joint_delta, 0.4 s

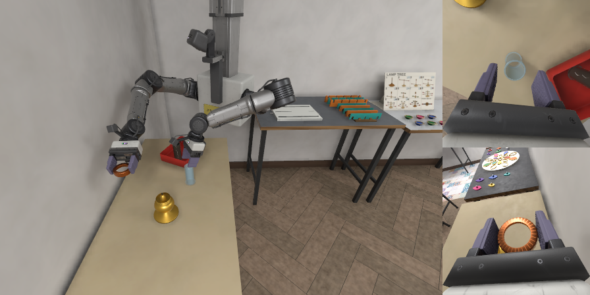R joints 114 0 -139 56 8 -4 -47, 798 43 221, 81 52 -29, 54 -84 -1, 59. L joints 125 32 -127 107 -77 51 35, 548 129 124, 29 -18 -94, -53 -85 0, 58. Torso joints 187. Camera 1109 610 679, -72 -41 -56, -50 87 0

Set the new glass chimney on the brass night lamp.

R500500500500500500500487 L430496516485437492530496
